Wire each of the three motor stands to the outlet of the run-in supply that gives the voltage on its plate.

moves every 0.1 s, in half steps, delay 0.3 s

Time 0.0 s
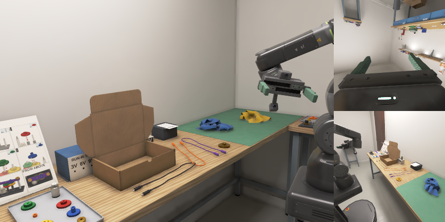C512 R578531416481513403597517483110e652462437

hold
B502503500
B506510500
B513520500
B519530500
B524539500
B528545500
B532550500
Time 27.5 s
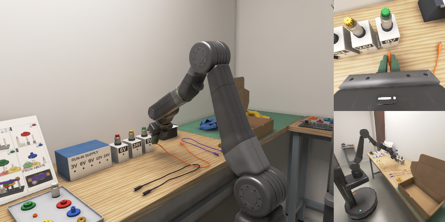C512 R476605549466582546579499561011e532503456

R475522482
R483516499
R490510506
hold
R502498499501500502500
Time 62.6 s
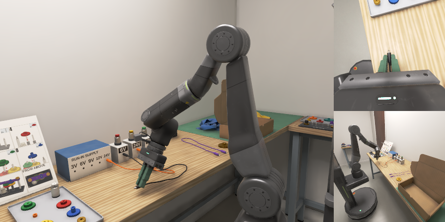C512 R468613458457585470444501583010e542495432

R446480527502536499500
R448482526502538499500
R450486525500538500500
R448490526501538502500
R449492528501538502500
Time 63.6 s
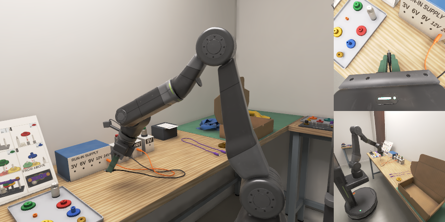C512 R439604472450586504509501600010e532497430

R460506526501538502500
R463508524501536502500
R467512519501534502500
R472514519501532502500
R475514517501528502500
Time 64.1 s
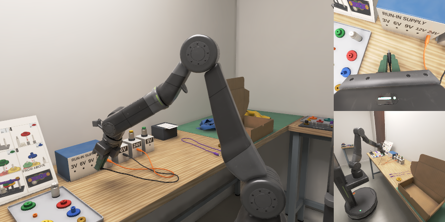C512 R426605479454586521543501590010e521502431

R477516516502524503500
R480518517504518502500
R481518516504512502500
R485514514
R492510510
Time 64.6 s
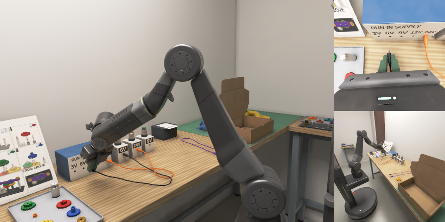C512 R418609485461585535566501575010e510507433

R499502505
hold
hold
hold
hold
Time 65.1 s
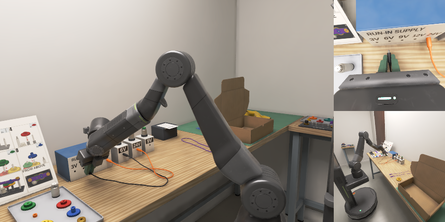C512 R414613488462584538570500571010e505511434

hold
hold
hold
R504498500
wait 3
R499498505
R494496510
R492496514500502500500
R491496517
R490498515
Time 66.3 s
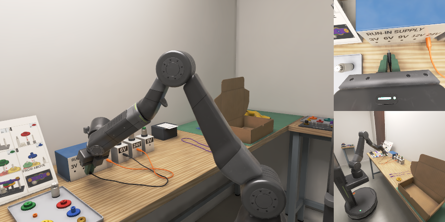C512 R414613488462584538570500571010e505511434

R491498512501500502500
R492498510
R492498510
R492498510
R492498510
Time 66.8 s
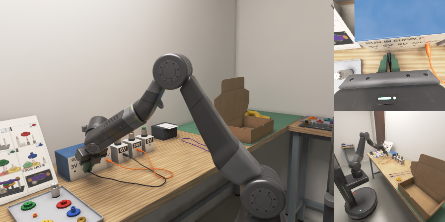C512 R411612492462584538571500571010e502512436

R491498512
R489498513
R486498515
R488498514
hold
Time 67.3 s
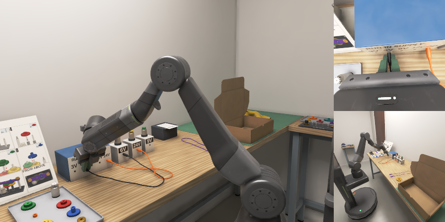C512 R409612494462584538571500571010e501514437

hold
R493498509
R498498504
hold
hold
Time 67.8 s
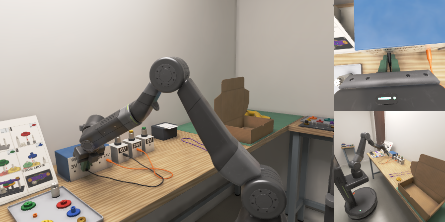C512 R409612495463585537571500571010e500515438

hold
R501498502
R504498500
R505498497
hold
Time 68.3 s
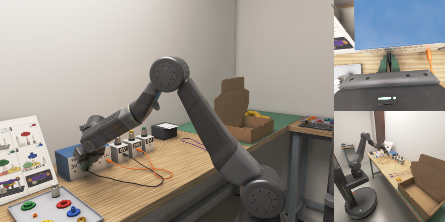C512 R409612495462585538571500571010e500514438

hold
R506498499500500500520
hold
hold
hold
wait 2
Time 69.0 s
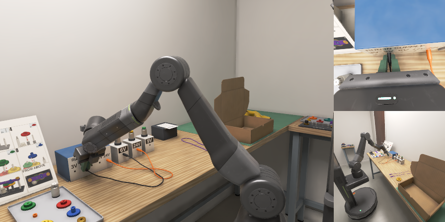C512 R409612495461584539571500571010e501514437

R502492496
R507480489
R519470489500502500500
R535468496499510498500
R548474506499520498500
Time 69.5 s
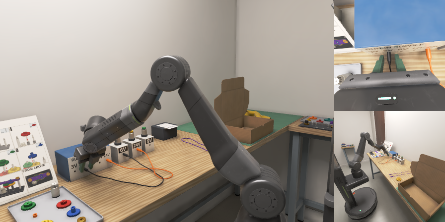C512 R409612494461584539571500571030e501514437

R557482517499528498500
R561488524499534498500
R562492526499536498500
R560494527500538500500
R560494530502538499500
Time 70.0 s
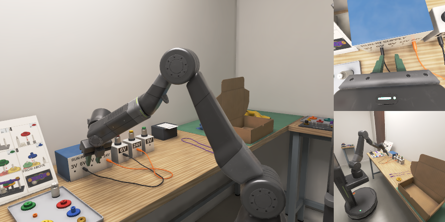C512 R419605494468584543580500560030e508508435

R561496529502538499500
R560498527500538500500
R558498526500536500500
R558498526502536499500
R559498525502538499500
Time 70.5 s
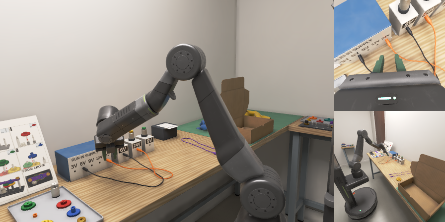C512 R435604502485585551596499529030e513506436

R558498524500538500500
R558500524500536500500
R558500524502536499500
R558500524502538499500
R557500522500538500500
